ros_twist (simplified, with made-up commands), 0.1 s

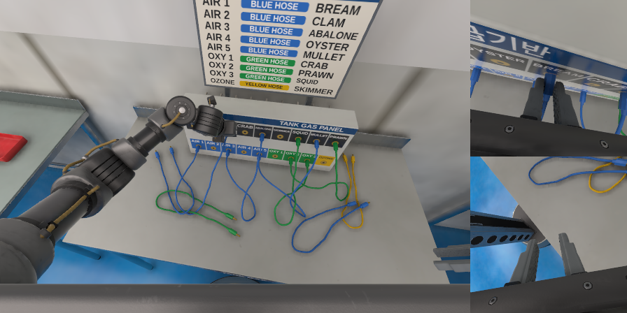R 220 -491 234, 10 53 -84, 75 -60 -29, 30. L 656 33 193, 53 -21 -82, -16 -98 14, 15. Base. Head 0 54. Camera 123 0 789, 58 0 -81, 0 -100 0

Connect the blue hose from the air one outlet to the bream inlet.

right_twist: {linear: {x: 0.000, y: 0.000, z: 0.000}, angular: {x: 0.00, y: 0.00, z: 0.00}}
right_gripper: {position: 0.030}
left_twist: {linear: {x: -0.006, y: -0.004, z: -0.001}, angular: {x: 0.00, y: 0.00, z: 0.00}}
left_gripper: {position: 0.030}
cmd_vel: {linear: {x: 0.000, y: 0.000}, angular: {z: 0.00}}
head: {pan: 0.00, tilt: 0.00}
